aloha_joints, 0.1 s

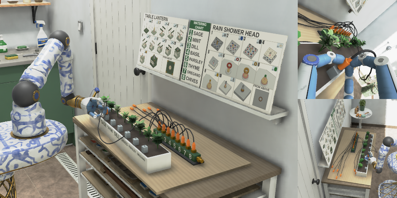R joints -38 51 5 121 104 -90 68, 443 24 982, 46 -89 -9, -85 -46 27, 7, tips 0 -15 134, 8 9 131, -5 7 131. Torso joints 576. Base. Camera -330 -1586 1623, 51 80 -31, 85 -53 0
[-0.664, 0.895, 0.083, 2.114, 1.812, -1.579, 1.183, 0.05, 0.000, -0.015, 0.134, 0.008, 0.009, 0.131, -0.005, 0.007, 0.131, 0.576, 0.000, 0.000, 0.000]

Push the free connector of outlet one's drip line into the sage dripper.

[-0.665, 0.918, 0.081, 2.105, 1.810, -1.575, 1.193, 0.00, 0.000, 0.004, 0.120, -0.010, -0.006, 0.113, 0.010, -0.006, 0.114, 0.576, 0.000, 0.000, 0.000]
